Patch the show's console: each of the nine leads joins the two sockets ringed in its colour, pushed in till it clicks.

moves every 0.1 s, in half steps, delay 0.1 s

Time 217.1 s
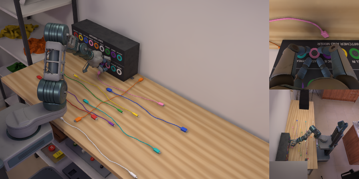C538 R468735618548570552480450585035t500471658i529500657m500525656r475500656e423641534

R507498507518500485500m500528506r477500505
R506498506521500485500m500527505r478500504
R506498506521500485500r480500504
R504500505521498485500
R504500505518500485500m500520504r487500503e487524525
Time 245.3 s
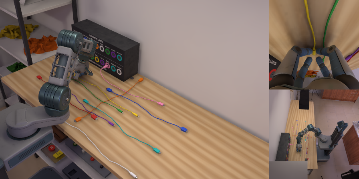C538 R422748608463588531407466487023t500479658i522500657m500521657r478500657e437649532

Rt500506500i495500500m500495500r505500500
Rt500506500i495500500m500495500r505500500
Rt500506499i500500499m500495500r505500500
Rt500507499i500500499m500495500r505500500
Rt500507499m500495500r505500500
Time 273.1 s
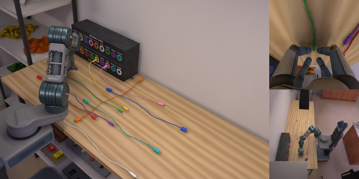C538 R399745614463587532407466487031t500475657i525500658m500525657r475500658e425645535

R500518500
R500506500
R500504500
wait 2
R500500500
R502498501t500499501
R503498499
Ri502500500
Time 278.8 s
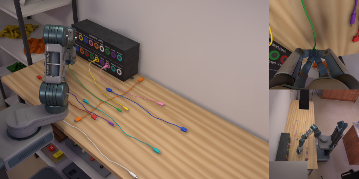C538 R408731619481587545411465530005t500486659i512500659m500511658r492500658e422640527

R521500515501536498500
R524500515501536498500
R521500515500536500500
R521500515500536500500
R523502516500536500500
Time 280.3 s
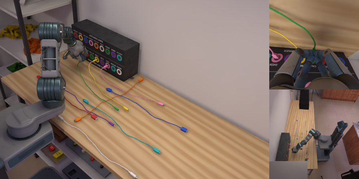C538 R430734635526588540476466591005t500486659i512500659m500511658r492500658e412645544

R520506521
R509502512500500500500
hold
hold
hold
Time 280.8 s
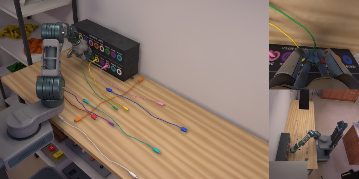C538 R435735640528588539477466591005t500486659i512500659m500511658r492500658e412648549

hold
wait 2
R502498504499502502500
R506498509496504502500
R509498512495506504500
R509498512496506502500
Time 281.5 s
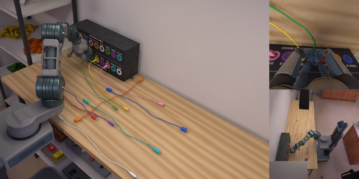C538 R436734641527588538479467592005t500486659i512500659m500511658r492500658e413649550

R508498510501504498500
R506498506505502496500
R506500506510500492500
R506500506513500489500
R506498506512500491500
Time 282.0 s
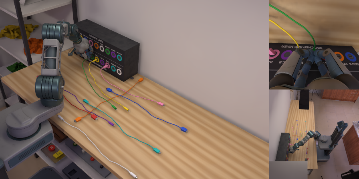C538 R437734643530587539481466592005t500486659i512500659m500511658r492500658e412650552

R506498506510500495500t500514493i480500489m500484491r517500490
Rt500516491i477500486m500481489r519500488
Rt500517490i475500484m500479487r522500486
Rt500519489i472500482m500477485r524500484
Rt500521488i470500480m500474483r526500482
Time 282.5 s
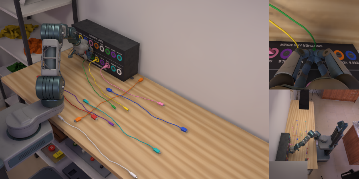C538 R438734644534583545479460589005t500486659i512500660m500510658r492500658e411650551

Rt500521487i469500479m500474482r527500481
Rt500514491i479500485m500483488r517500487
R505498503t500500496i498500494m500501496r498500496
Rt500490499i512500498m500513500r484500500
Rt500488500i514500499m500514501r483500501
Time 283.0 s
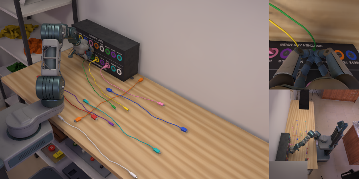C538 R438734644534583545479460589008t500485657i513500657m500512656r490500656e411650551

hold
Rt500496501i506500501
Rm500504501r492500502
Rt500501500r492500502
R502498501r491500503
Ri499500500m500503501r491500503
R503496502m500503501r491500503
Rm500503501r490500504
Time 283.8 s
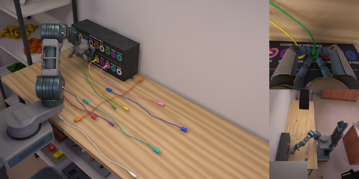C538 R438734644534583545479460589031t500475658i526500658m500525657r478500656e411650551

hold
R503496502501500498500r489500504
R503498502505502496500
R504500500509502494500r489500504
R503502499515502491500r488500504
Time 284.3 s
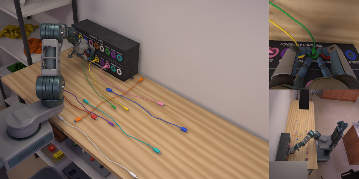C538 R438734644535582545479460589032t500475658i525500657m500526658r477500657e411649550

R504504498520504486500m500500501
R502506497523506481500m500499500
R500508496525506478500r489500503
R499508495525506478500
R499508495522504483500e476522509
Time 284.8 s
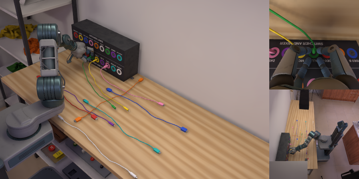C538 R438735643547567557476448582032t500475658i525500657m500526658r473500658e406650550

R497506498516502486500r493500502
R499504497511502490500r496500501
Rr498500500
Rr501500500
Rr504500499
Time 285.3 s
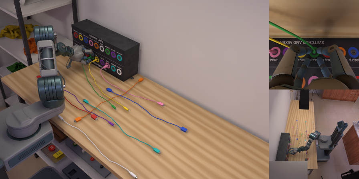C538 R437735643555553564471440575032t500475658i525500657m500526658r467500660e401654552

Rr507500498
hold
hold
Rt500506500i495500500m500494500r507500499
hold
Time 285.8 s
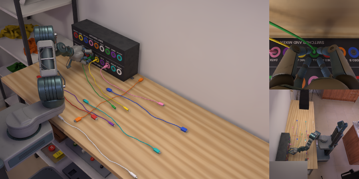C538 R438735643555553564471440575032t500475658i525500657m500526658r473500658e401654552

R498500499t500506500i495500500m500494500r505500500
Rt500506500i495500500m500494500r505500500
Rt500500499i500500499m500494499r505500500
Ri500500499m500494499r505500500
Rm500494500r505500500
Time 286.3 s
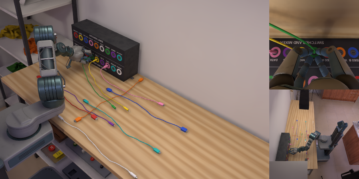C538 R437735642555553564471440575016t500481658i521500658m500516657r482500657e401654552

R500500500r505500500
Rm500495500r505500500
Rm500495500r505500500
R500500500m500494500r506500500
Rr507500499
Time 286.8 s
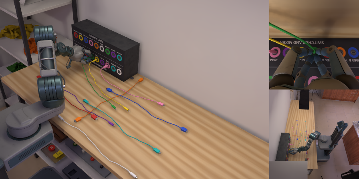C538 R437736643555553564471440575011t500480657i521500657m500510658r488500658e401654552

Rt500504498i493500497m500491495r509500495
Rt500513494i480500490m500478485r521500486
Rt500519489i471500482m500469476r531500476
hold
Rt500517490i472500483m500470477r531500477
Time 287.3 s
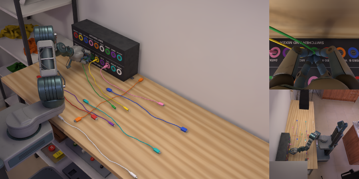C538 R437736643555554564471440575004t500483655i517500656m500507657r490500657e401654552

Ri472500483m500470477
Rt500518490i472500482m500469476r532500476
R500500500i471500482
Ri470500481m500468475r533500475
Rt500519489i470500480m500468474
R500502500m500467474r534500474
hold
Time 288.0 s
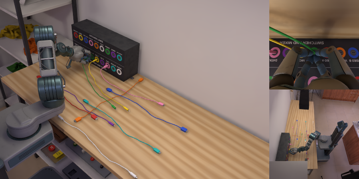C538 R437736643555554564471440575004t500484655i517500656m500507657r490500657e401654552

hold
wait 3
R501502503501500498500
R504502505504500498500
R506502509505500496500
R512500512505500496500
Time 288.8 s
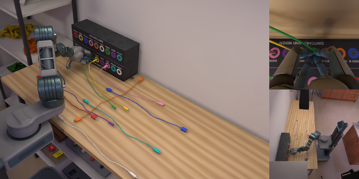C538 R437736643556552564471440574004t500484655i517500656m500507657r490500657e401655553

R512500515507500497500
R516502517508502495500
R519502519509502494500
R516502519508500495500
R518502520508500495500
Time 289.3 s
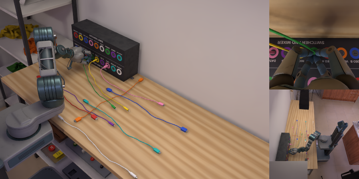C538 R438737644558548566469438572004t500484655i517500655m500507657r490500657e400657555

hold
hold
R514502516t500515492i477500486m500474482r527500482
R510502511t500505498i492500496m500491495r510500495
R506502506t500499500i501500500m500501500r499500500
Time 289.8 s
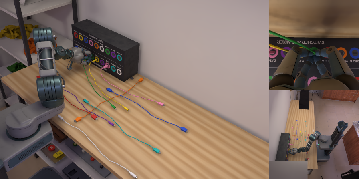C538 R438737644559545567467438571004t500483655i517500655m500507657r490500657e399658555

R503502502t500497500i503500500m500503500r497500500
R502502501t500496500i504500500m500504499r496500499
Rt500490501i509500501m500516499r487500499
Rt500488502i511500502
Rt500495502i506500501
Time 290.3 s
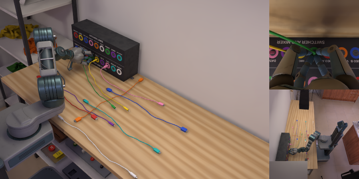C538 R439737644559544567467437570018t500477655i523500656m500514657r483500658e399658555

Rt500502501i499500501r495500500
Rm500503500r496500500
R501500498m500503500
R497496493m500503501r497500501
R491490488m500501501
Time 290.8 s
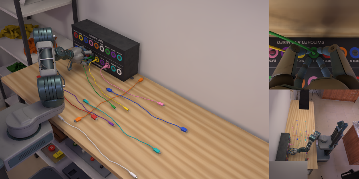C538 R438737644559544568467437570033t500474657i526500658m500526657r474500657e398658555

R484484483496500502500r500500501
R480478479491500506500m500499500r501500500
R477470469484498514500
R476462459480496518500
R484462441478488517500
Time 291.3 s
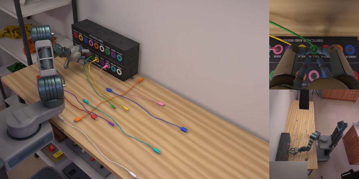C538 R434732639556551565470439574034t500474657i526500658m500527658r473500658e399651549

R497468425480478514500
R512476416485468509500
R522484415491464506500
R523488416495464504500
R522490418496464502500t500499500i501500500
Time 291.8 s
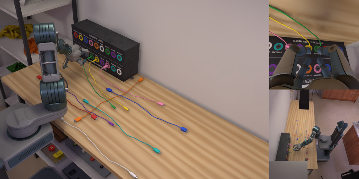C538 R432725622539565565462447576033t500474657i526500658m500527658r473500658e413637523

R524490419495462501500
R524492419495462501500
R525494417496462502500
R524494419496462502500
R524496419496462502500
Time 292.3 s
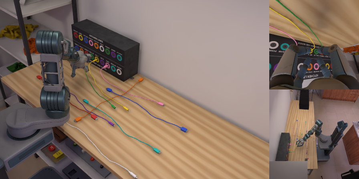C538 R438723598512568572438449559034t500473657i527500658m500527658r473500658e425633496

R524500419496462502500
R524504419497462501500
R524506419496462500500
R524508419496462500500
R524510419497462501500
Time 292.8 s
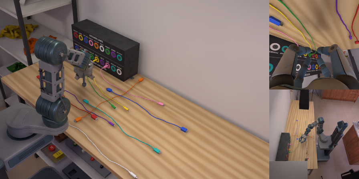C538 R443723576488571570421450537034t500473657i527500658m500527658r473500658e430633480

R525510417497462501500
R525510417497462501500
R523512420497462501500
R521516424497464498500
R517522438497468498500
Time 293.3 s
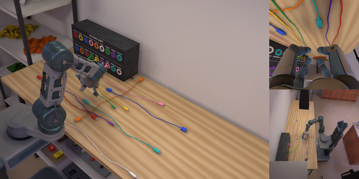C538 R447726554466573560413451510034t500473657i527500658m500527658r473500658e439635474

R510528452498476499500
R505528477499486502500
R499524495
R496514502498500499500
R498506503
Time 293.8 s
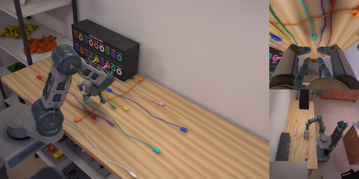C538 R449732544456573552413452494034t500473657i527500658m500527658r473500658e446638474

hold
hold
hold
hold
R499508502505498503500
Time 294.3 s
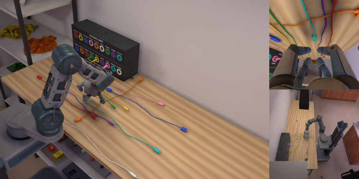C538 R449733544457574552412452495034t500473657i527500658m500527658r473500658e446638475

R498518503509496508500
R498530503512492512500
R498540503515490514500
R500548504513492513500
R499552502509494508500
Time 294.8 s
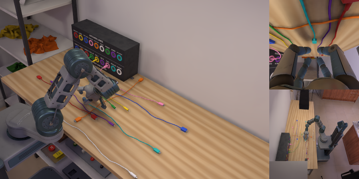C538 R448740545447564555417446485034t500473657i527500658m500527658r473500658e456644478

R499540502
R500526500
R500512500
hold
hold
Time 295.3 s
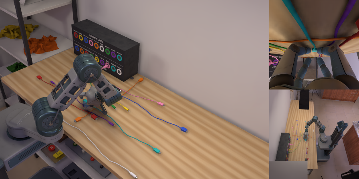C538 R448747546445562556419445481034t500474657i526500657m500527658r473500658e464651481

hold
Rt500499501
Ri502500501
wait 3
R498500499t500498501i503500501
R498500499499498502500
R498500499499496502500
R497504501500496500500t500498500
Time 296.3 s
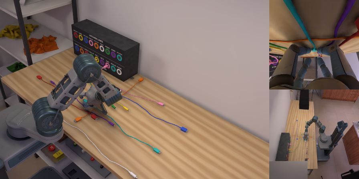C538 R448747546444561556419444481034t500473658i527500658m500527658r473500658e464651481

hold
hold
Rt500505501i496500501m500494500r506500500
R500506500t500511501i489500501m500488500r512500500
Rt500511500i489500500m500489500r511500500
Rt500500498i498500498m500498498r502500498
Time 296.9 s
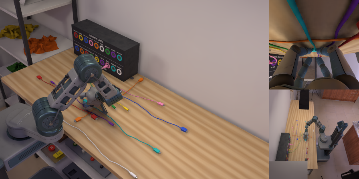C538 R448747546444562555419445479028t500476658i524500658m500524658r476500658e464652482

R496504502t500502496i495500495m500500497r500500497
Rt500502496
R499504502i496500497
Rt500502499
R500504500
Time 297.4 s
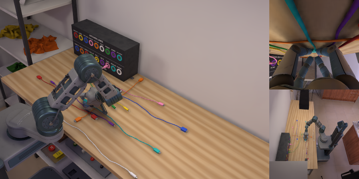C538 R448748546444561555419445479021t500477657i522500657m500517655r483500655e464652482

hold
hold
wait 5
R500496500
R500486500
R497468501t500502499i497500499m500501500r499500500
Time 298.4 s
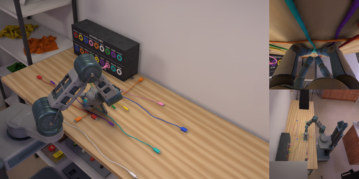C538 R448747546444562555419445480021t500477657i522500656m500517655r483500655e464652482

R500452500t500501500i498500500m500502501r498500501
R507438500500506500500
R513430501498516499500i497500499
R523436500498526499500t500503499i496500498
R531448500498534499500
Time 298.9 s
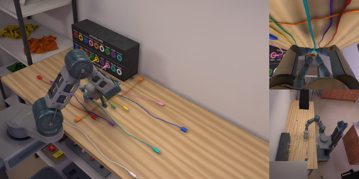C538 R450733546449563559418445487023t500477657i523500657m500519656r481500656e456644477

R535458500498538499500
R537464501498538499500
R535468500498538499500
R535470500498538499500
R534468502498538499500
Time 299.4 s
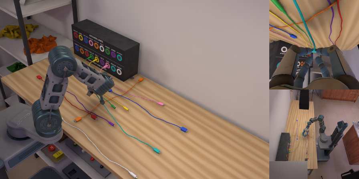C538 R460722546472564571418446517023t500477657i523500657m500519656r481500656e443636468

R534470502498538499500e453486474
R535470500497538501500
R536470499497538501500
R538474500498538499500
R540478496498538499500
